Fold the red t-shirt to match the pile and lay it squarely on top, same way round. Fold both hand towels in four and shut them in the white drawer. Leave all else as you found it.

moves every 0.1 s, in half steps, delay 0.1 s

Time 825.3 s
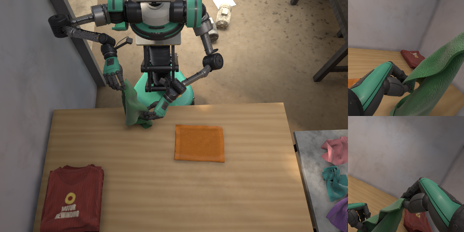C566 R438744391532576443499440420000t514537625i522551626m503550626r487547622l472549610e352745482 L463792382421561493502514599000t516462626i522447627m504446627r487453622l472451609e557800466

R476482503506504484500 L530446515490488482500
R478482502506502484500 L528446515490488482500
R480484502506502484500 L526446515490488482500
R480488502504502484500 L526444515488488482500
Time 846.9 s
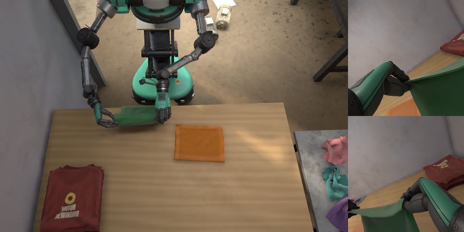C566 R422798369589536471473489404000t514537625i522551626m504550626r487547622l472549610e377779489 L481790370501583444498556583000t516461625i522446627m504446627r487453622l472451609e540775478

B519500500
B524499500
B529499500
R500500500 B533499500
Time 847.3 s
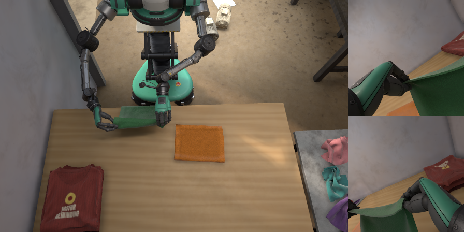C566 R423798361589536471473489404000t514537625i522551626m504550626r487547622l472549610e377779480 L481790362501583444498556583000t516461625i522446627m504446627r487453622l472451609e540775469

B535500499
B537500499
B538500500
B538499500
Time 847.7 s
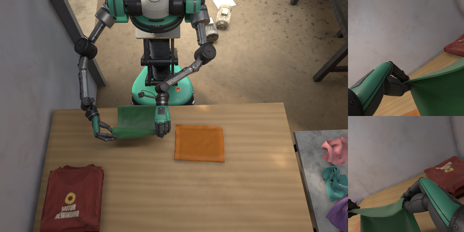C566 R422798347589536470473489404000t514537625i522551626m504550626r487547622l472549610e377779465 L481790348501583444499556583000t516461625i522446627m504446627r487453622l472451609e540775454

B536499500
B533499499
B529500500
B525500500
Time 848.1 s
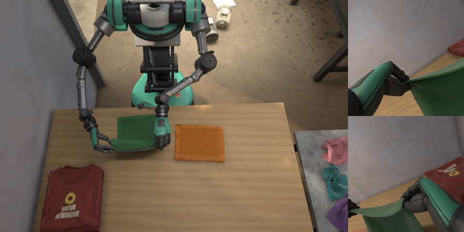C566 R422799333589536471473489404000t514537625i522551626m504550626r487547622l472549610e376779452 L481790334501583444499556583000t516461625i522446627m504446627r487453622l472451609e540775441

B520500500
B514499500
R500498502 B507500500
hold
